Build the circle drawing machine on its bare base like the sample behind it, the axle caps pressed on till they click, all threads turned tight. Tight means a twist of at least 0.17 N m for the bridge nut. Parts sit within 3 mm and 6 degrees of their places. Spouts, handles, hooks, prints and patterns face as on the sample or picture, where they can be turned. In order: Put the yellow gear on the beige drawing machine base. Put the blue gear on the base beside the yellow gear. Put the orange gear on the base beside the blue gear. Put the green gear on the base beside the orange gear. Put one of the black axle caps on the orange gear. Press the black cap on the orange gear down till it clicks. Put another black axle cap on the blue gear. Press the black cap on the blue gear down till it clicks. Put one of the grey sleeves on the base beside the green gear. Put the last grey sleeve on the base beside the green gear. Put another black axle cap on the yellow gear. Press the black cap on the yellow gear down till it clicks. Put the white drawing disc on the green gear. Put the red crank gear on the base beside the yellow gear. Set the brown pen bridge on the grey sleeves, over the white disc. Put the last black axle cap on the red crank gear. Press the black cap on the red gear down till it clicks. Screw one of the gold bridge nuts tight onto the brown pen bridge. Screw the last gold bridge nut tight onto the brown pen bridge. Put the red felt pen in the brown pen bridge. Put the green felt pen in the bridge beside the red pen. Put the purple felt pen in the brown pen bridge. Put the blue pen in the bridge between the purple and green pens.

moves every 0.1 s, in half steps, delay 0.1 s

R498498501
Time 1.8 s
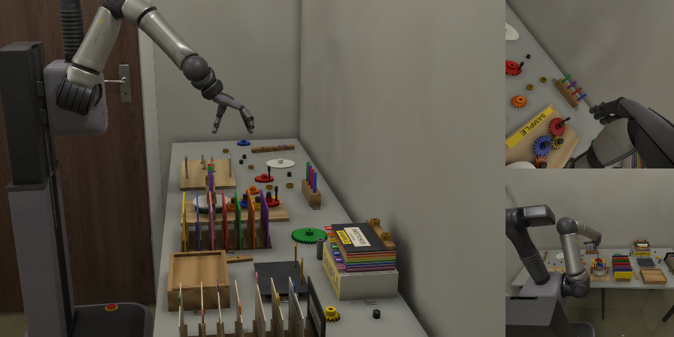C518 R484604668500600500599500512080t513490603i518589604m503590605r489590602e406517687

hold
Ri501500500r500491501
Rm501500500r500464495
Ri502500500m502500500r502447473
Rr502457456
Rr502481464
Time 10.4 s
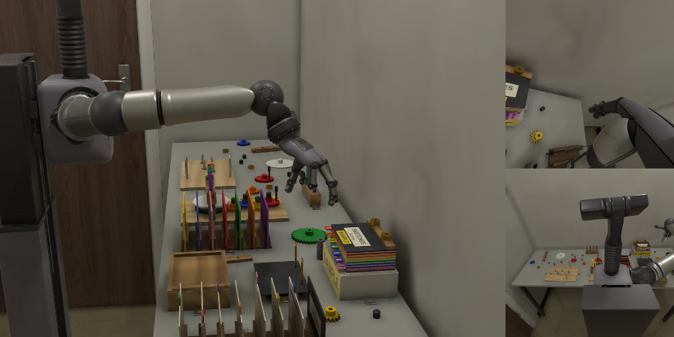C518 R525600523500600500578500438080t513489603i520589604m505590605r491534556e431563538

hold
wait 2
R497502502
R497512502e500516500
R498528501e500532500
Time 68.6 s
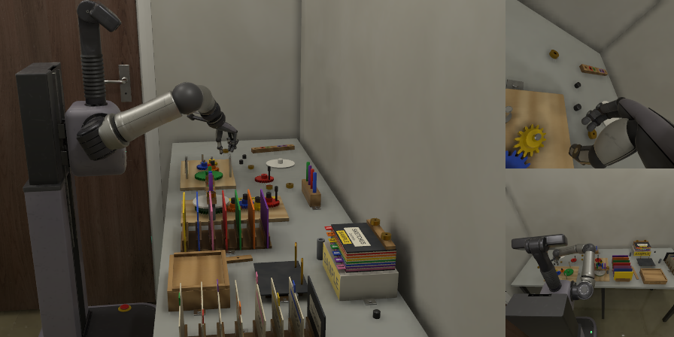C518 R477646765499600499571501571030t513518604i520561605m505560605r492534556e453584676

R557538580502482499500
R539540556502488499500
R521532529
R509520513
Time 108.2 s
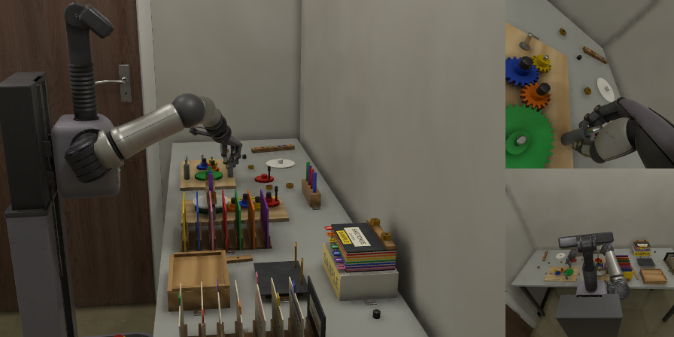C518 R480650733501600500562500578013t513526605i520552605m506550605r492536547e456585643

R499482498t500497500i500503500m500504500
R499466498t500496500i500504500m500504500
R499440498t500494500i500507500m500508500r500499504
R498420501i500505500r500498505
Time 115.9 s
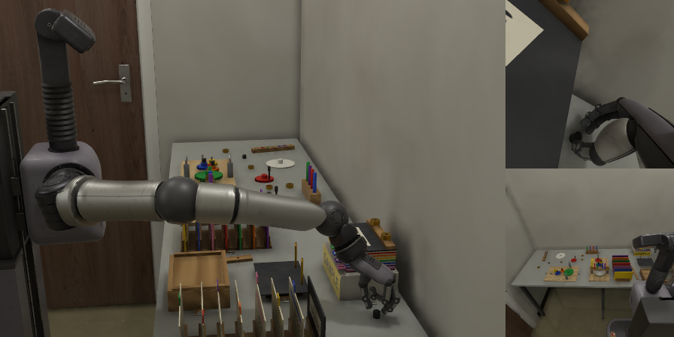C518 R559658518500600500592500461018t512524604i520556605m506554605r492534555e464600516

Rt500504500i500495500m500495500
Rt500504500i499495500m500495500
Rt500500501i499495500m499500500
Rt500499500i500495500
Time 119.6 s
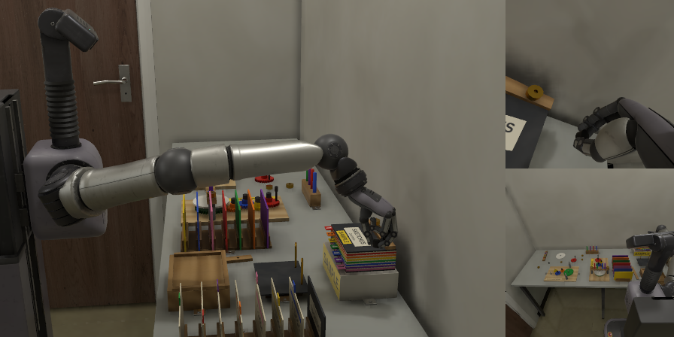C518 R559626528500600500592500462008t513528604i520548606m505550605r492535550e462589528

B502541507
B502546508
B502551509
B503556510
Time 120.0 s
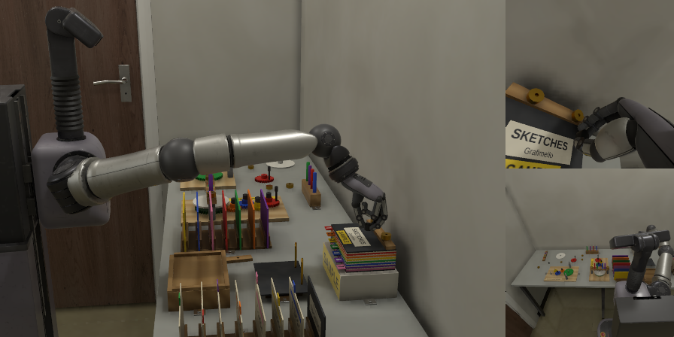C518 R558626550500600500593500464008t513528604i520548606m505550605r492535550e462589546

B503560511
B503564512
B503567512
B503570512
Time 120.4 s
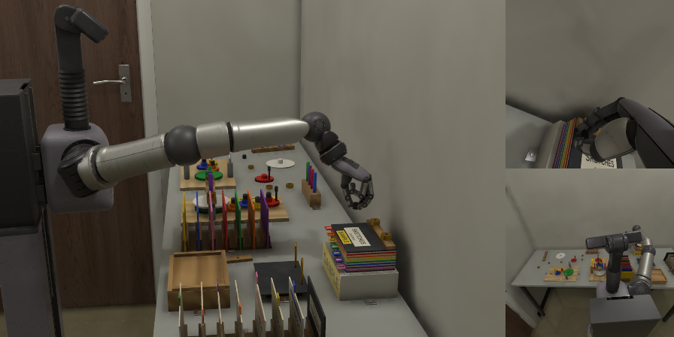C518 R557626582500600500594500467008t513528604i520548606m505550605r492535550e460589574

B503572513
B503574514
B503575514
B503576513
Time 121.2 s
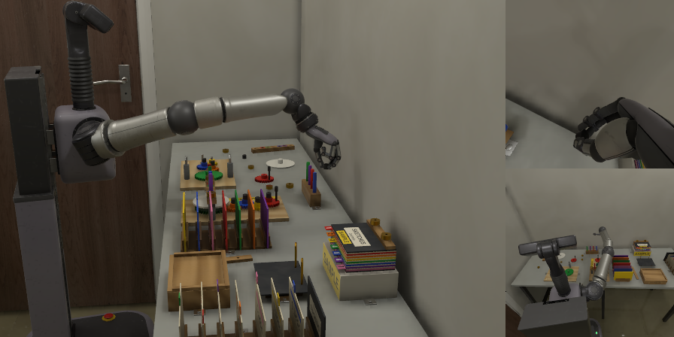C518 R549626658500600500597500474008t513528604i520548606m505550605r492535550e453589642

B503572513
B503570513
B503567512
B503564511
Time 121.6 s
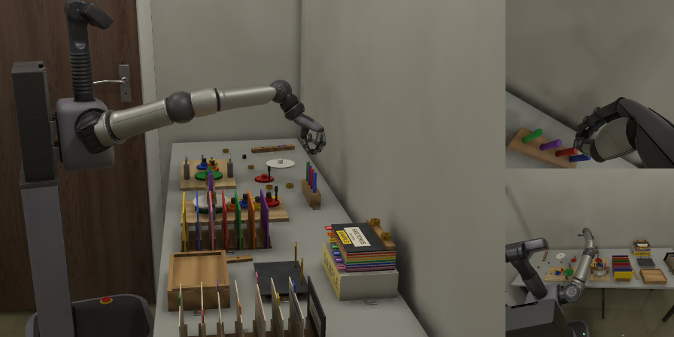C518 R542626694500600500598500478008t513528604i520548606m505550605r492535550e448589675

B503560511
B502556510
B502551509
B502546508
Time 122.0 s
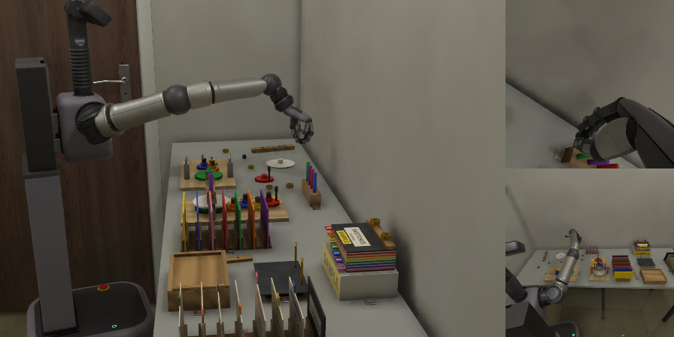C518 R536626724500600499598500481008t513528604i520548606m505550605r492535550e442589703

Rt500506499i500496498m500496498r500501499 B502541508
B502536507
B502531506
B501525504
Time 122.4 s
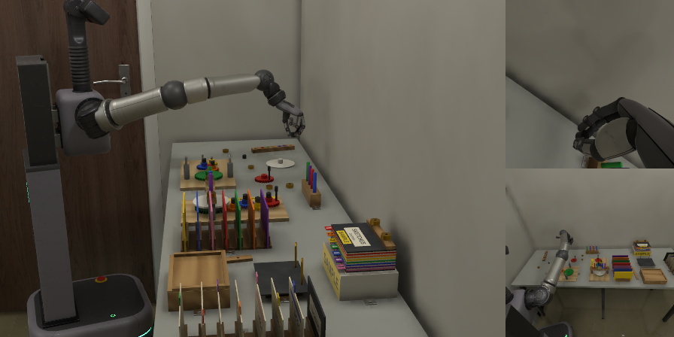C518 R532626744500600499599500483008t512527605i520547605m505549605r492536549e438589722

B501518503
B500512502
B500506501
hold
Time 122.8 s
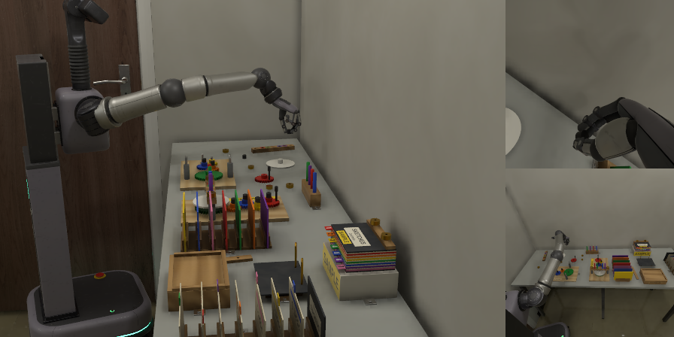C518 R530626753500600499599500484008t512527605i520547605m505549605r492536549e435589731

hold
hold
Rt501507498
hold
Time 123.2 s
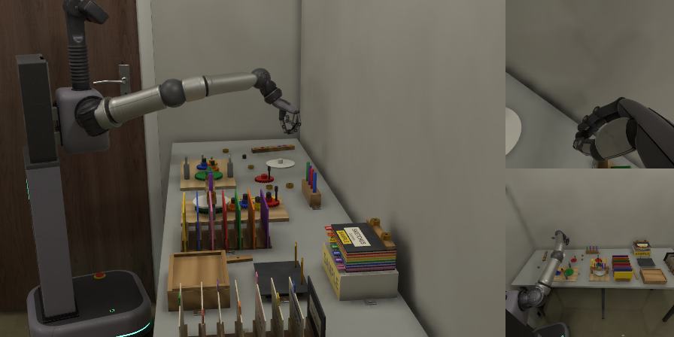C518 R530626752500600500599500484008t512527605i520547605m505549605r492536549e435589731

hold
hold
R492482503
R483472504500504500500
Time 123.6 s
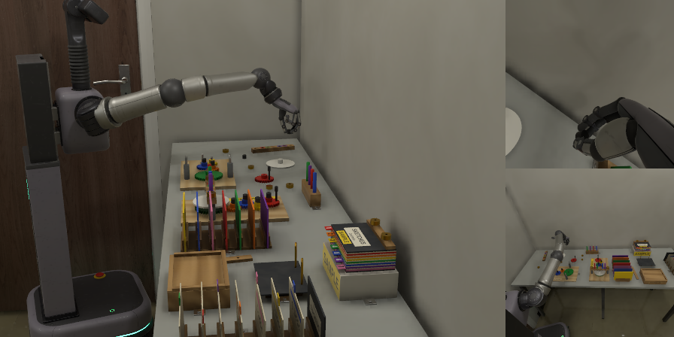C518 R530626753500600500599500484008t512528605i520547605m505549605r492536549e435589731

R453476509500510500500
R423494514500516500500
R393514519500522500500
R374530522500526500500t501508498
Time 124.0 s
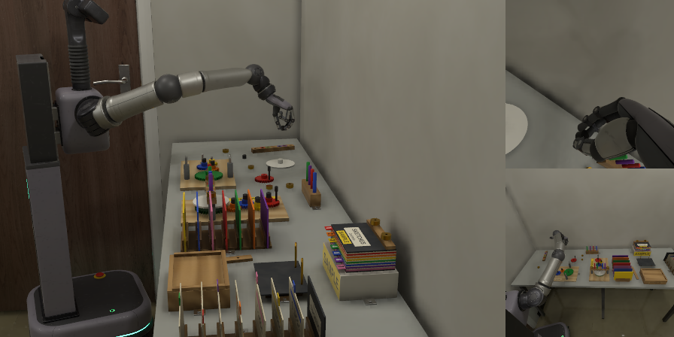C518 R522623754500600499598500478008t512528605i520547605m505549605r492536549e433585726

R364540526500528500500t502509497m500495498r500500499
R360544527500530500500t502510497i499496499
R358544528500530500500t501510497r500500499
R357544526500530500500i498495498
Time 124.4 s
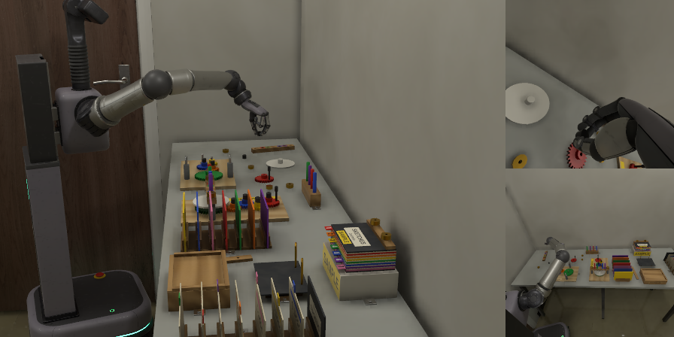C518 R502630758501600500593499464007t514528605i520548605m505549605r492536548e426579714

R358544528501530502500r500500499
R360544527499530503500
R362546525499530503500
R368546524499528503500
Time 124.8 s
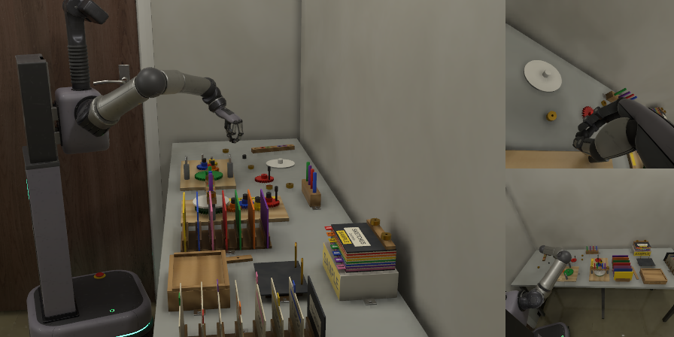C518 R479637762501600500586499449007t513528605i519548605m505549605r492536547e422577709

R393546519498522501500
R428546514498516501500
R461536509
R482522505
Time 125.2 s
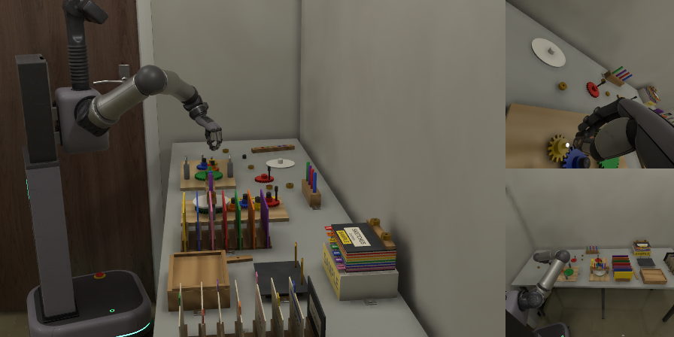C518 R463644765501600499579499439007t513528605i519548605m505549605r492536547e421575711

hold
Rt499509497
hold
hold
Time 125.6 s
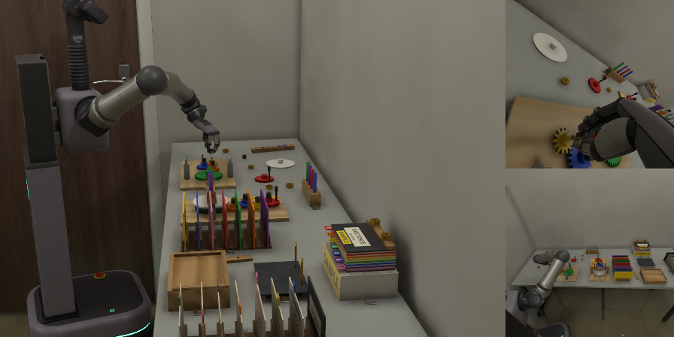C518 R462646765500600499578499438008t513528605i519548605m505549605r492536547e422576712

R501502504
R502508506502500499500
R502512506
R501514504
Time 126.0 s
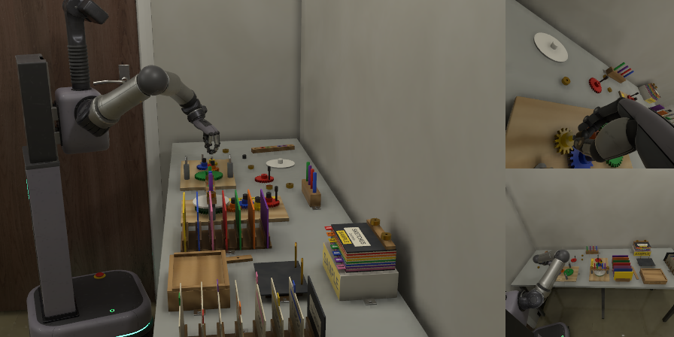C518 R462647765500600500578500438008t512528604i519547605m505549605r492536547e423576712

R499520503e510514501
R498524501
R498520501
hold
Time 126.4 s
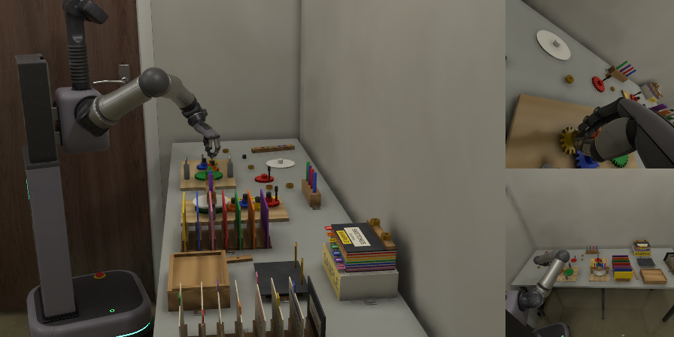C518 R462650765500600500578500438007t512528604i519547605m505549605r492536547e424577713

R498504501
hold
hold
R498498501t501505499i500498499m500497499
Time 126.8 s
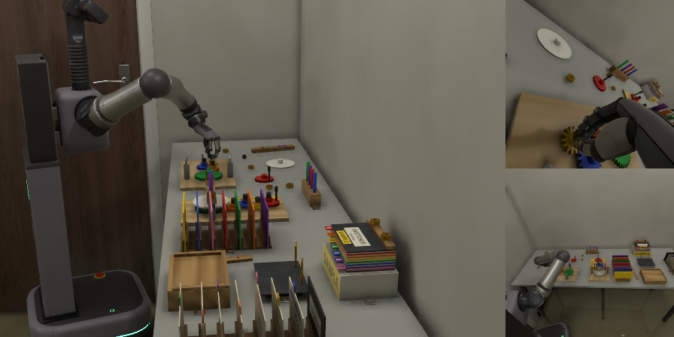C518 R462651765500600500578500438007t512528604i519547605m505549605r492536547e424578713

R498496501t500501500i500499500m500499500
Rt500498500i500501500m500502500
R498494501t500497500i500503500m500503500
R498490501t500496500i500504500m500504500
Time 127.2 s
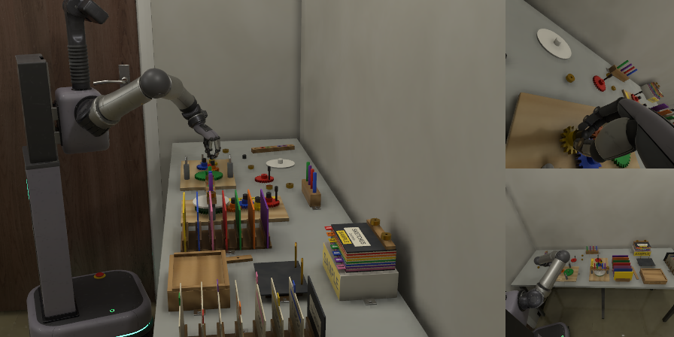C518 R462651765500600500578500438011t512526605i520549605m505551605r492536547e424578713

R498486501t500496500i500506500m500504500r500499502
R498480501m500503500r500499504
R497478499t501499500i500504500m500502500r500498505
R497482499r500499505
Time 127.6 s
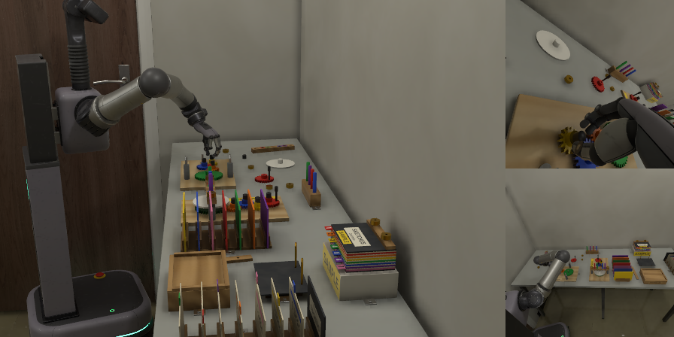C518 R462649765500600500579500438020t512522605i520554605m505555605r492535550e424578712

Rr500500504
Rr500500503
hold
R499498503
hold
Rt500506500i500497501m500495500
R498500501
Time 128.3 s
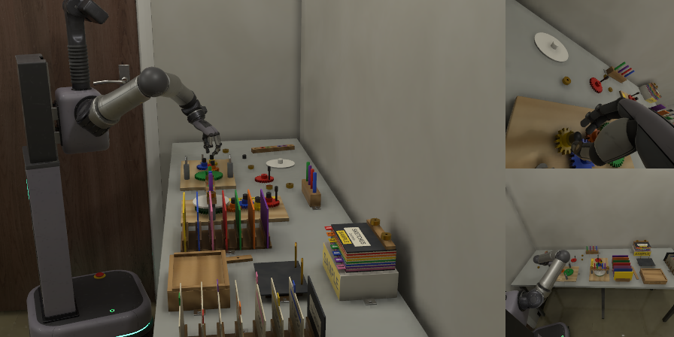C518 R462647765500600500578500438021t513522605i520556605m505556605r492534555e423577712

R498502501t500506500i500495500m500495500
Rt500505500i500493500m500495500
R498504501t500503499i500497499m500498499
Rt501515494i499492497m500492496r500500499
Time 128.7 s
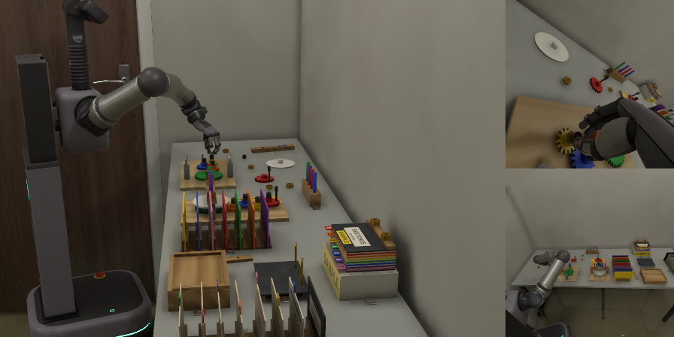C518 R462648765500600500578500438009t513529605i520551606m505550606r492534555e423577712

R498506501t500506498i500496499m500497499r500500501
R498512501t502515494i499492497m499493497r500500498
R498518501t502514494i498491497m499493497
R500524500t503518491i498490496m499491496
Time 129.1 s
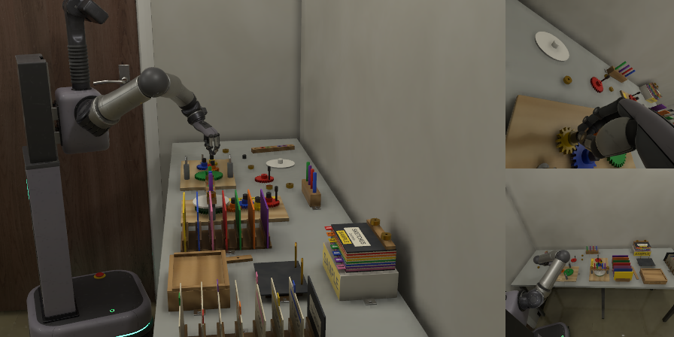C518 R462649765501600500579500438000t513538602i520545604m505545603r492534555e423577712

R500530500m500493497r500500498
R499534498499500503500t502512494i498491496m501496498r500500498
R501532497t501507497m501500500r500500498
R501534497t500503499i498492497m500501501r500500498
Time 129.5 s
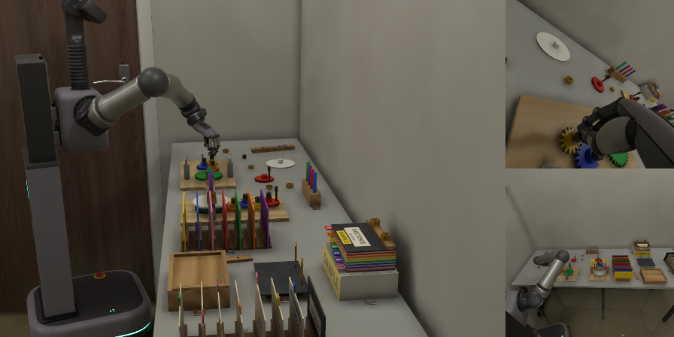C518 R462650766502600500579499438000t514545599i520546605m504538600r492534552e424578713

R502528496t500501501i498493498m500502502r500500498
R502516496t500500501r500500498
R502504496m500503502r500501498
R502490496t500499501i498493497m500503502
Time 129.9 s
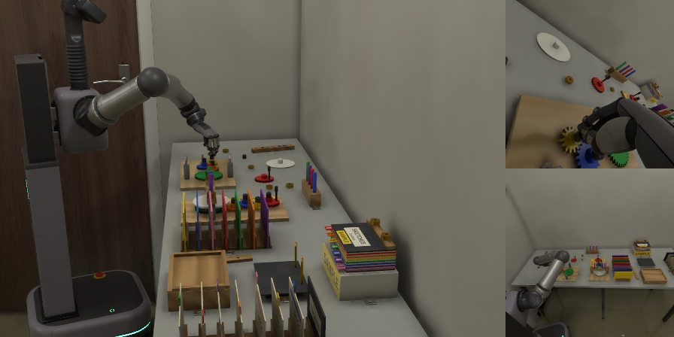C518 R462650766502600501579499438000t514545599i520547605m505539600r492534550e424578713

R501484497t499498501i499494498m500503502r500501499
R499486498t499497501i499495498m501503502r500501499
Rt499489504i500501500m501507504r500499507
Ri500501500
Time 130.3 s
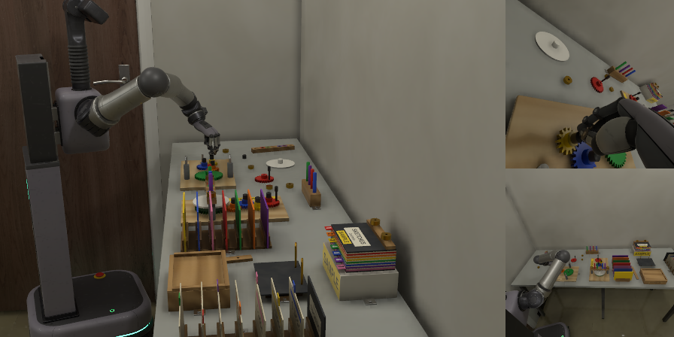C518 R462648765500600500579500438000t514542600i520546605m505540601r492535548e423577712

hold
hold
R498502501r500500501
R498506501
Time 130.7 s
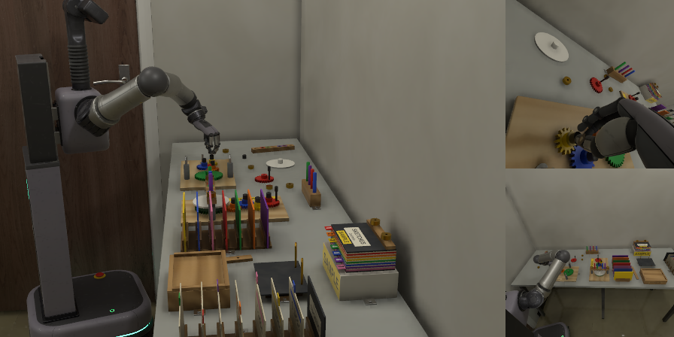C518 R462647765500600500579500438002t513532604i520547605m505546605r492534555e423577712

R498514501
R498520501
R498528501
R498534501
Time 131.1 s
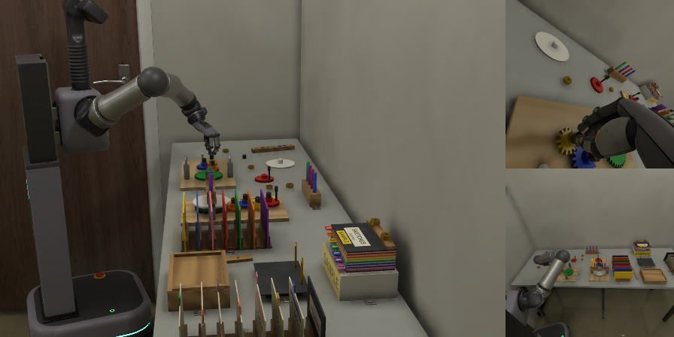C518 R462649765501600500579499438002t513532604i520547605m505545604r492534556e423577712

R497540502
R497542502m500503504
R497542502
Rt499501500m500503505
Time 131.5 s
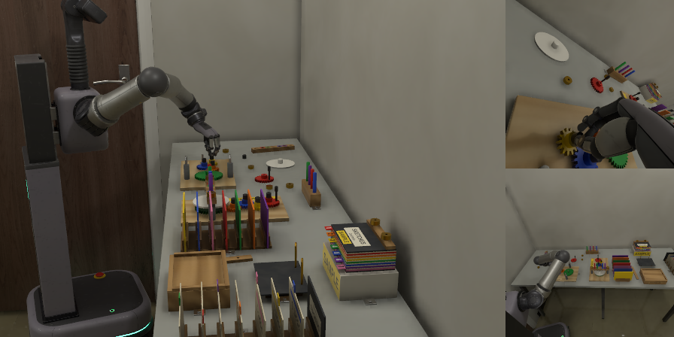C518 R462649765502600500579498438002t513531604i520547605m505545602r492534556e424577713

R497530502m501504506
R497516502t499502500m501504507
R497500502m501505507
R497488502m501505507
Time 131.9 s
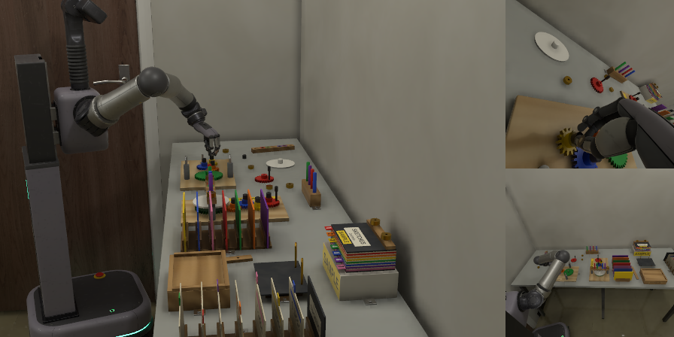C518 R462649765501600500579499438002t513531605i520547605m505545603r492534556e424577713

R497488502m501506506
Rm501506504
Rt500499500m500506503
Rm499499498
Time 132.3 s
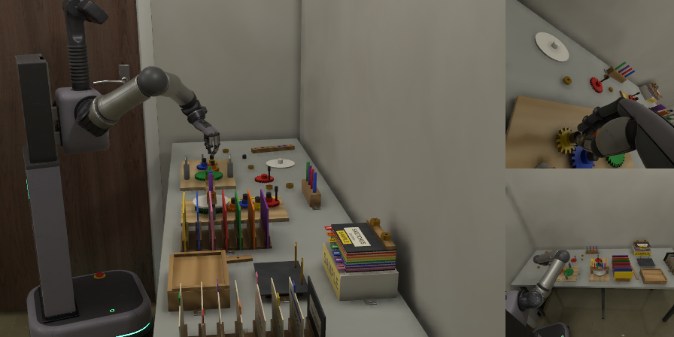C518 R462648765500600500579500438003t512533604i520547605m506550609r492534556e423577712

Rm499497496
Rt501500500m500496496
R501496502t501496500i500504500m500503498
R504482502t501487500i500513500m500512499
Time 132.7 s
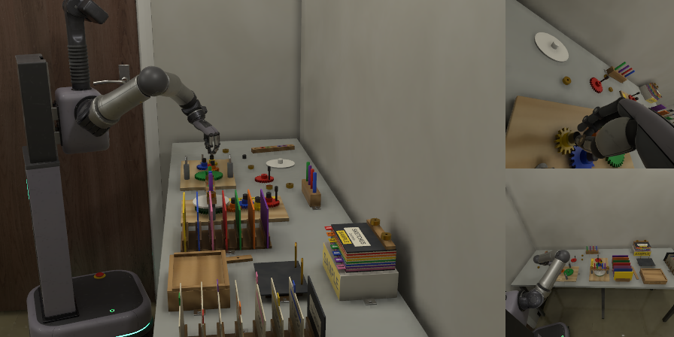C518 R462647765500600500579500438003t512532604i520547605m505547605r492534556e423576712

R518470505500498500500t500485500i500515500m500515500
R553472511500494500500
R591484519500488500500
R623500525500484500500
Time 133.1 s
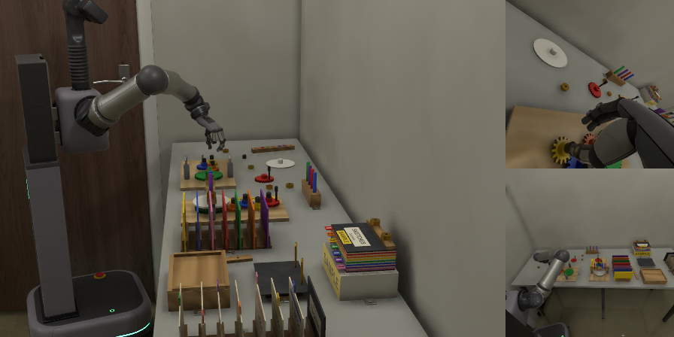C518 R467644766500600500580500439031t513518604i520562605m505562605r492534556e422576712

R640510528500482500500
R646516530499482498500
R647518528499482498500
R647518528501480497500
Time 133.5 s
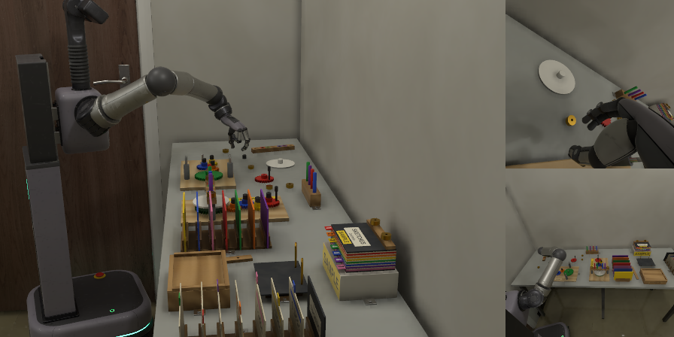C518 R489645770499600500585501447034t512516604i520563605m505563605r492534556e428578720

R647518528501480497500
R644520528501482497500
R633524525501484497500
R600530521501488497500
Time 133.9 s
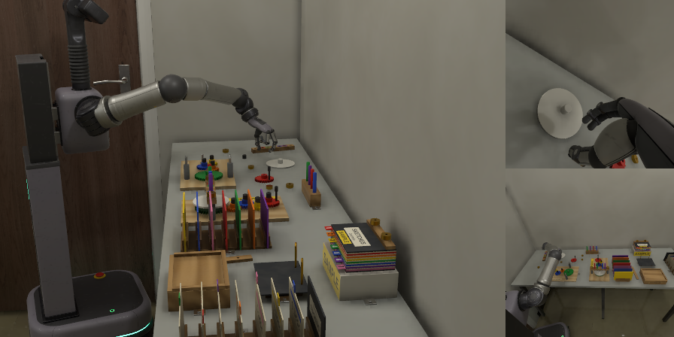C518 R512648775499600500590501456034t512516604i520563605m505563605r492534556e434586734

R564534514501490497500
R530526506
hold
R501504502
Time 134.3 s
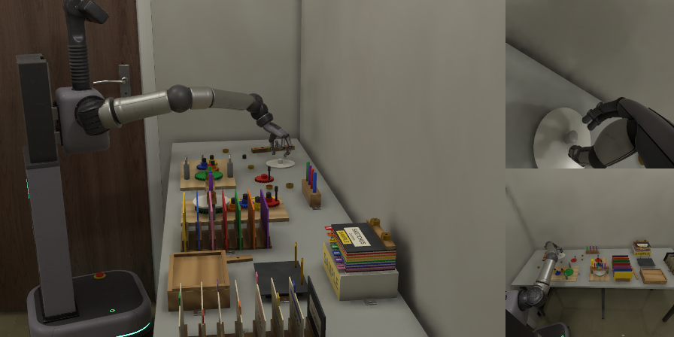C518 R523653777500600500592500461034t512516604i520563605m505563605r492534556e438596745

hold
hold
R498500501t500501500m500499500
R498510501500502500500t500505500i500496500m500495500
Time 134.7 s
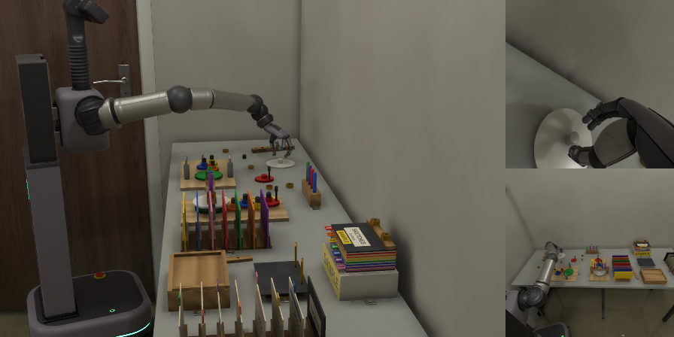C518 R523654777500600500592500461034t512516604i520563605m505563605r492534556e438597745

R497520502
R497530502t500505500i500496500m500495500
R497530502t500504500i500496500m500495500
R497524502t500504500i500496500m500495500
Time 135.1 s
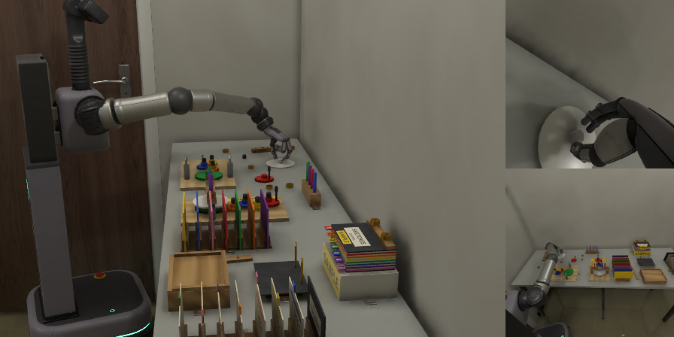C518 R523657777500600500592500460023t513522604i520558605m505557605r492534556e438598745

R498512501t500504500i500496500m500495500
Rt500504500i500496500m500495500
Rt500504500i500496500m500495500
Rt500499500i500496500m500499500
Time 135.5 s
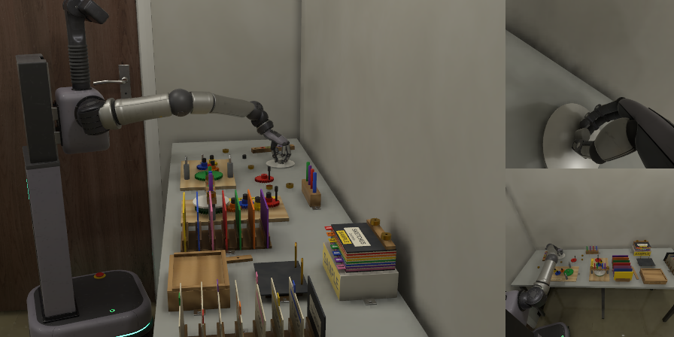C518 R523660777500600500592500460015t513525605i520553605m505552606r492534556e439600746

Ri500496500m500500499
R498490501i500495500
R496476501i500495500
R483456492500506500500t500506498i499499499m500498499
